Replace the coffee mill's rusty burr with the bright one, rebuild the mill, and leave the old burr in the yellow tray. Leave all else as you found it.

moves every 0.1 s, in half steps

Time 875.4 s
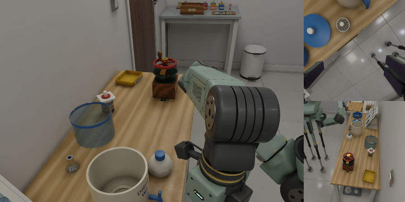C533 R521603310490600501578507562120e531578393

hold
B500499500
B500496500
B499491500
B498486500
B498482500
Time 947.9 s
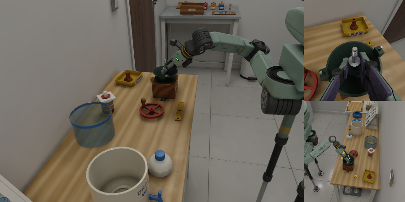C533 R514621507444571543560499580022e622611522

R500500500500500500518
hold
hold
hold
hold
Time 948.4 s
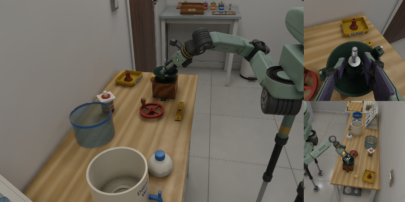C533 R514621507444571543560499580040e621611522

hold
R500496500
R500478500
R500458500500500500506
R500440498
R500430496502496498500
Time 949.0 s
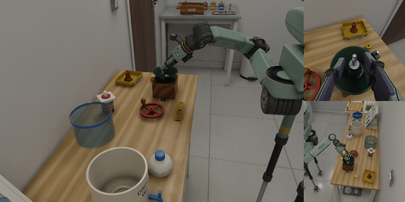C533 R514613507444571543560499580044e620606521

R504428488506486488500
R507436476509474476500
R511460462515460462500
R514490452518446451500e481436481
R516516445518436447500e486450484
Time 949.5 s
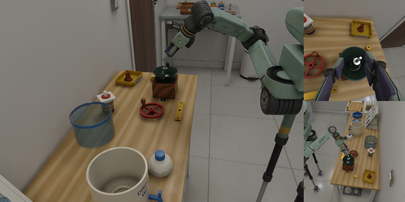C533 R516601499452580535532478592046e615592518

R518532445516432449500
R516546443514428452500
R516554443511426454500
R518560441507424454500e474494497
R518564443503424458500e474498497
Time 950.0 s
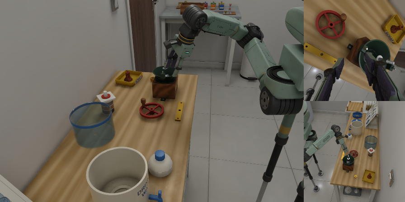C533 R520613484472594521460469586046e608589517

R518570443499420460500e472510501
R518576443495420462500e470516503
R516576445491422468500e468524505
R516576447489426472500e472518503
R513566462489444480500e482516503
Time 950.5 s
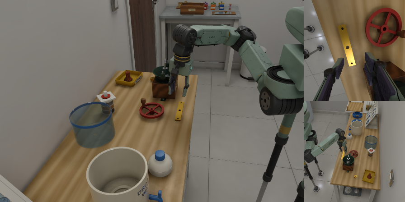C533 R525632470494600504408493538046e600593517

R509548476492464486500
R504526486494482494500
R500508496498494498500
R500500500
hold
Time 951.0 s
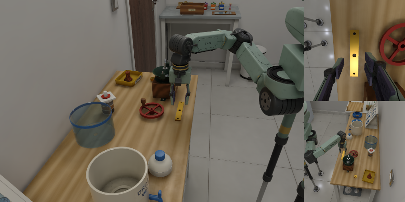C533 R526639466500600500402500521046e598595518

R500502500
R500514500
R500528502
R500538502
R500540500
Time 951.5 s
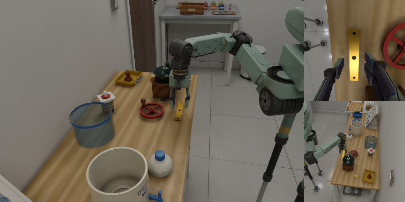C533 R526645467500600500402500522046e598598519

R500538498
R500530500
R502516500
hold
R500500500
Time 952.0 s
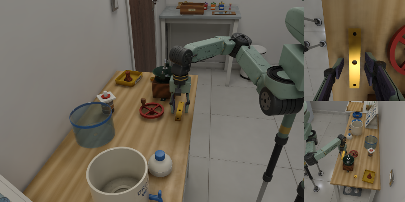C533 R526650466500600500402500522046e598601519

R500500500500500500467
hold
R500500500
hold
hold
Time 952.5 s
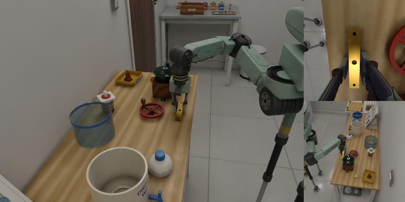C533 R526650466500600500402500522024e598601519

hold
hold
hold
hold
hold
R500480500
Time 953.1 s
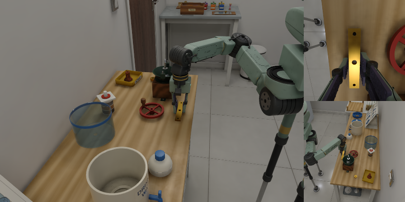C533 R526650466500600500402500522024e598601519

R500456502
R498428504
R496410506
R494396514
R493392524
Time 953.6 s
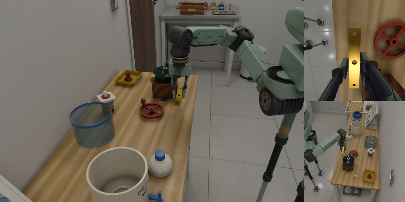C533 R525628469500600500402500522024e598592517

R487398538
R482404549
R478414561
R474422573
R471438585
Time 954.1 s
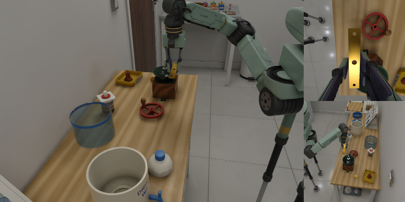C533 R520605484500600499402500522024e596584513

R469452591e490480488
R467468597e490478486
R469484593e490482488
R474502573e490496494
R484512549
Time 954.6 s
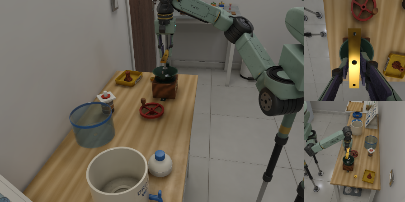C533 R513600506500600499402500522024e593580511

R491512524
hold
hold
hold
hold
R500512500
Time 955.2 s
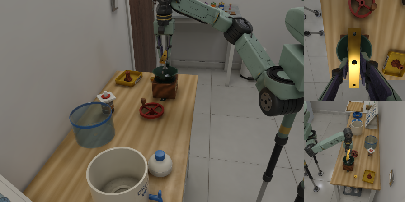C533 R512601508500600500402500522024e593581511

R500524500
R500536500
R500540500
R502540500
R502534500
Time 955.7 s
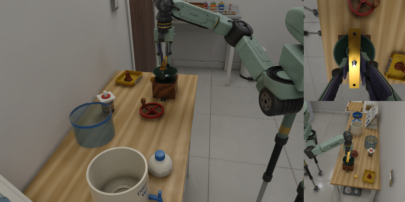C533 R512610508500600500402500522024e594585513

R500528500
R500522500
R500512500
hold
hold
hold
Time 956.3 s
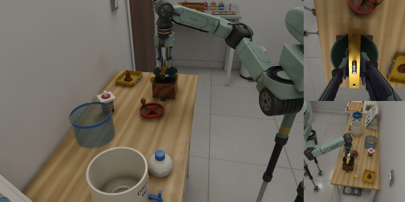C533 R512615508500600500402500522024e595588515

R500502500500498500516
hold
R500502500500500500500
hold
hold
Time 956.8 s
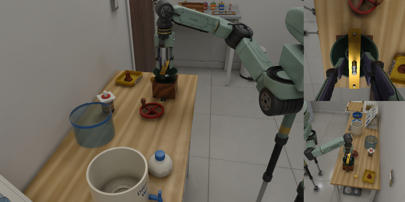C533 R512615508500600500402500521040e595588515

hold
R500496500
R500478500
R500460498
R496452492500508504500
R493454482502518508500
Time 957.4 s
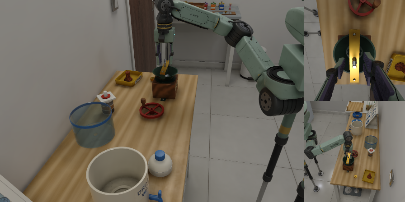C533 R512609507499600500403499523040e595585513

R485468464502540516500
R478484447501558524500
R472502437499570532500
R472512433495574534540e522510509
R472520431491576536540e516520513
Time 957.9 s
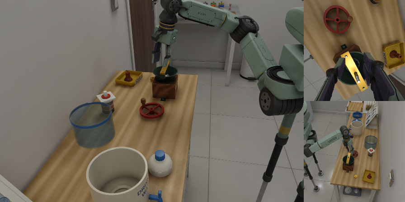C533 R506605494479597506428480567041e599581512

R472528431485576538540e508530516
R472534431481572539540e502536516
R472540431477570541540e500530512
R470550431473570541540
R472562433469566541540
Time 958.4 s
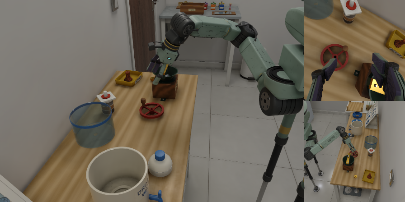C533 R498615476452587514492479598080e600587515

R476576441471556537540
R483582455475542531500
R489574470483526521500
R496554486490512510500
R498528496
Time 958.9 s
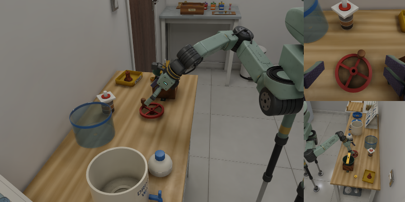C533 R494632466438577518526499596119e598593517

hold
hold
hold
R500520502
R500542502
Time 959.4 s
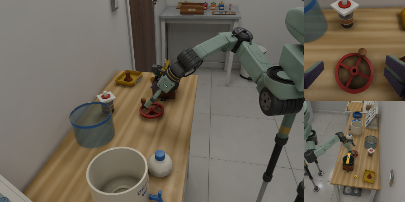C533 R494635466438576517527500596120e597594517

R502556500
R502554498
R500548500
R500542500
R500524500
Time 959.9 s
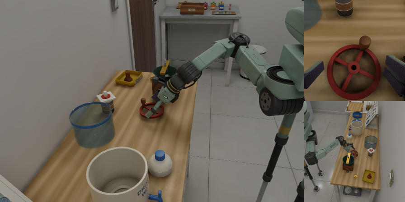C533 R494649466438577517527500596120e596601519

hold
hold
R500500500500500500480
hold
hold
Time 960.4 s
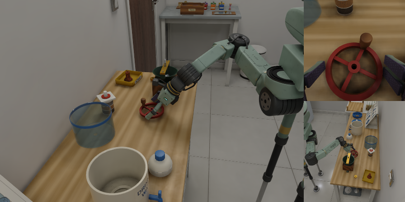C533 R494650466438576517527500596113e596601519

hold
hold
hold
hold
hold
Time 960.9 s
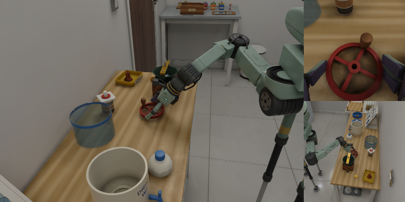C533 R494650466438576517527500596109e596601519

R500482500
R500458500
R500432502
R502414504500502500500
R504400510
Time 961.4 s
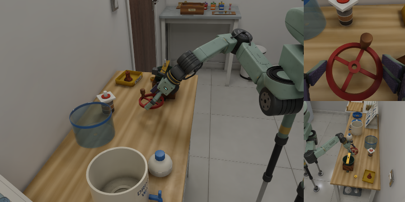C533 R494635466438577517528500596109e598596518

R506394514500504500500
R509396522500506500500
R511396530500508500500
R515404542500510498500e512486498
R520408553500512498500e506502502
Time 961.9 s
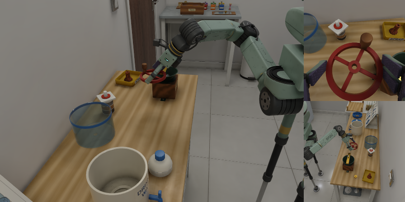C533 R498608474440577521534500594109e602587515

R524426567500516500500e518502503
R528440579502520500500
R535456591502524500500
R537474597500524500500
R537498595500524502500
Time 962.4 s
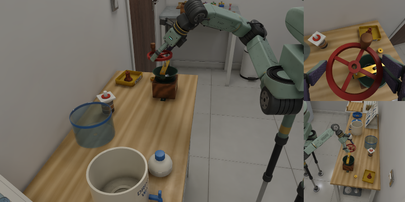C533 R506596496445578531550501586109e611586516

R535512589502522502500
R528522565502518500500
R517524541502512500500
R507516518
hold
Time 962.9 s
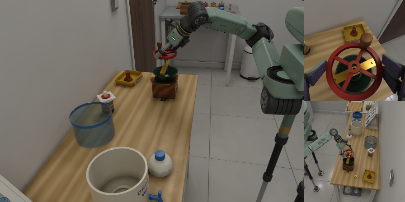C533 R511601508449577538560500580109e619590517

hold
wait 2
R500512500
R500526500
R500538500498500500500
R500544498
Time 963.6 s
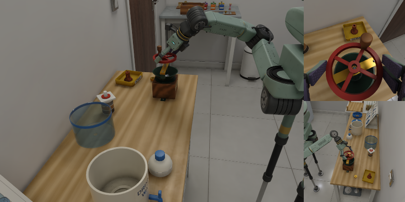C533 R511607508449577538560501580109e620592518

R502542500
R502534498
R500518500
R500508500500500498500
hold
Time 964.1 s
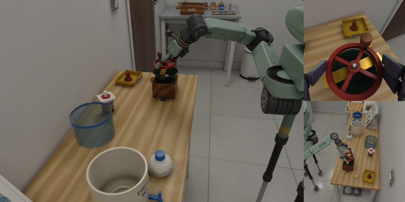C533 R511613508449577538560500580109e621596519

hold
R500500500500500500511
hold
hold
hold
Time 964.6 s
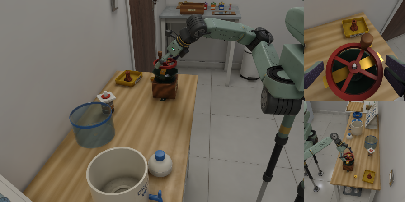C533 R511613508449577538560500580120e621596519

R500490500
R500472500
R498450502500498498460
R496434506502494494460
R493422518504484486460
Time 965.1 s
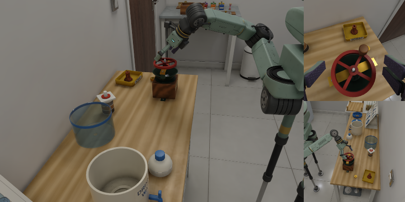C533 R511604509450578537558499581115e619591518

R483416535505470472460
R478422549507456460460
R474438557507446454460
R472460561505442454460
R472480561503440456464
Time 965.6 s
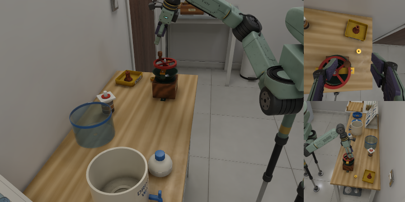C533 R505586522469593522513481597068e602579512

R472504563501438460500
R472530565497434462500
R474558559493440466500
R476582553493446470500
R481596543493456476500
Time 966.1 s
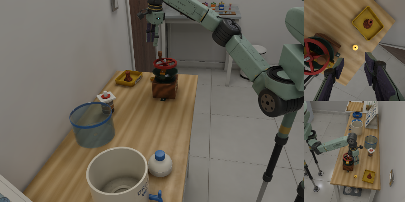C533 R498598537491600505457492590046e578580506

R487604532496466484500
R491608524496476490500
R493608516498484492500
R494608510498488494500e513546524
R496604506498492496500
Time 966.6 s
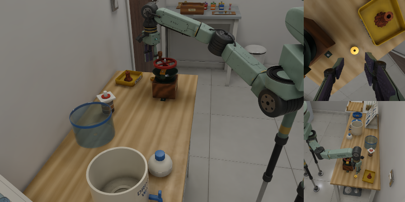C533 R496623541500600501442499581046e575593510

R500588506
R500566502
R500540500
R500516500
hold
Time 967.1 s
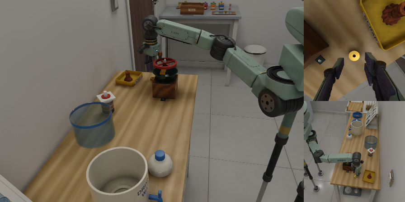C533 R496638542500600500440500580046e578600513

R500500500
hold
R500508500
R500520500
R500532500
R500540500
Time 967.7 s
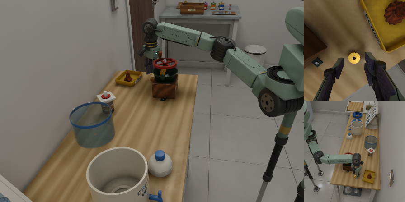C533 R496642542500600500440500580046e579602514

R500540500
R500536500
R500524500
hold
hold
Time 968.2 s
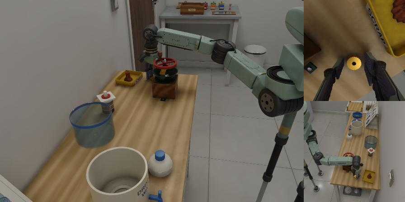C533 R496649542500600500441500580046e580606515

R500500498
R500500498500498500473
R500500500
R500500500500500500500
R500500500
